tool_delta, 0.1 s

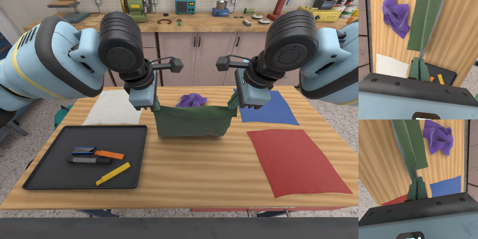R 163 286 315, -11 95 30, 3 -30 95, 2. L -71 289 312, 12 95 30, 1 30 -95, 3. Base. Head 0 49. Camera 1357, 0 75 66, 100 0 0

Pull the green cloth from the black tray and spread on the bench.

R498473514507499500498 L498528515493499500503 B500500500
